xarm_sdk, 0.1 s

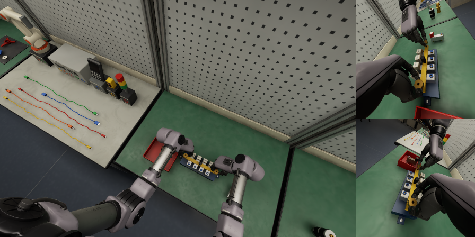R 421 -98 921, -16 -1 -99, 17 99 -3, 10, tips 16 29 124, 22 64 125, 5 45 63, -12 43 56, -28 40 51. L 421 91 920, -15 -4 -99, -52 85 4, 10, tips 15 -28 124, 22 -63 125, 5 -45 63, -12 -43 55, -28 -41 51. Base. Camera 215 29 1806, 39 21 -90, 47 -88 0
right.set_servo_cartesian([421.3, -98.4, 921.0, -178.1, -8.9, 170.0])
right.set_gripper_position(88)
right.move_thumb(16.0, 29.4, 124.3)
right.move_index(21.9, 63.6, 125.5)
right.move_middle(5.0, 45.1, 63.0)
right.move_ring(-11.8, 42.6, 55.7)
right.move_little(-27.8, 40.3, 50.5)
left.set_servo_cartesian([421.4, 90.9, 920.0, 177.4, -8.7, -148.4])
left.set_gripper_position(91)
left.move_thumb(15.0, -28.4, 124.0)
left.move_index(21.8, -62.6, 125.3)
left.move_middle(5.0, -44.8, 62.9)
left.move_ring(-11.8, -43.1, 55.3)
left.move_little(-27.8, -40.5, 50.6)
base.move(0.0, 0.0, 0.0)

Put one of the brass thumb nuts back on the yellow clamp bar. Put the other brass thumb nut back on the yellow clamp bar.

right.set_servo_cartesian([421.9, -97.8, 920.4, -178.1, -8.9, 169.9])
right.set_gripper_position(0)
right.move_thumb(18.0, 44.4, 119.3)
right.move_index(20.9, 48.5, 120.4)
right.move_middle(5.0, 45.2, 63.0)
right.move_ring(-11.6, 42.6, 55.6)
right.move_little(-27.6, 40.4, 50.5)
left.set_servo_cartesian([421.5, 91.2, 919.8, 177.4, -8.7, -148.4])
left.set_gripper_position(0)
left.move_thumb(18.1, -43.5, 119.9)
left.move_index(20.9, -48.1, 120.4)
left.move_middle(5.0, -44.8, 62.8)
left.move_ring(-11.7, -43.1, 55.2)
left.move_little(-27.6, -40.6, 50.5)
